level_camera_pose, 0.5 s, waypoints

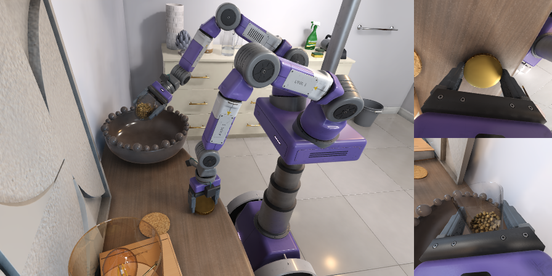R -225 506 934, -62 46 -64, -76 -54 36, 78. L 35 709 634, 0 100 0, 88 0 47, 80. Camera 725, 4 56 83, 100 -7 0
R444626483438546436424446536078 L509677409500600500588500547080

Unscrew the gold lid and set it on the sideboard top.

R430627501431549447430436532068 L509678408500600500588500547070
